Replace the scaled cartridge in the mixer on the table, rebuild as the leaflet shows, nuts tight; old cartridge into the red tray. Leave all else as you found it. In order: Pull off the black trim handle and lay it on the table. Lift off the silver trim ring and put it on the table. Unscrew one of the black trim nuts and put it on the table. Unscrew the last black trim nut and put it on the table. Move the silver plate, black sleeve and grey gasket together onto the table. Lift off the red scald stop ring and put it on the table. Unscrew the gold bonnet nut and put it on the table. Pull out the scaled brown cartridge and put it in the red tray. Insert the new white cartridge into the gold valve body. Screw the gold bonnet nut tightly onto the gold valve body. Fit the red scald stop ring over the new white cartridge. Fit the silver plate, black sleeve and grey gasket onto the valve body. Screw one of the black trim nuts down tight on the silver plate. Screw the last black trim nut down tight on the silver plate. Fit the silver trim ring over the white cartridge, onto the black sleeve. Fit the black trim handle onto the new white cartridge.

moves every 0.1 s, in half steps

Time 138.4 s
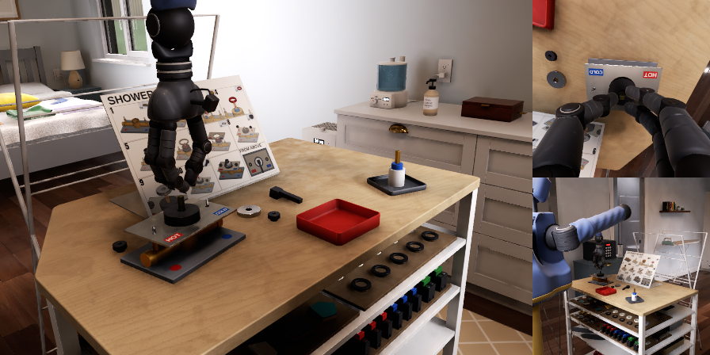C519 R461569446499600499442499418008t500484677i515516678m485514678e543450505

Rt500505500i500495500m500495500
Rt500499500i500501500m500502500
Rt500488500i500510500m500511500
Rt500479500i500520500m500520500
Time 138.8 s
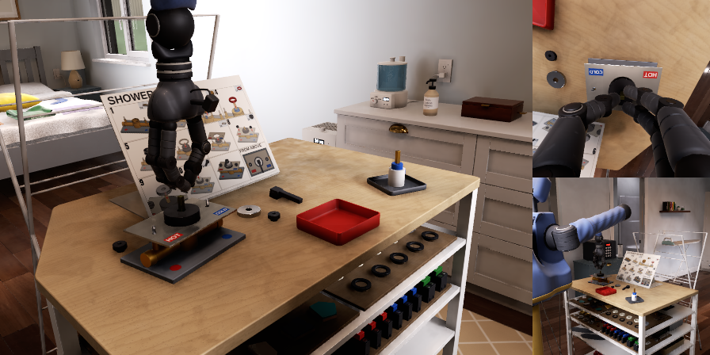C519 R461569446499600499442499418007t500485677i515514678m485514678e543450505

Rt500474500i500525500m500526500
Rt500475500i500526500m500526500
R496508500
R494512500
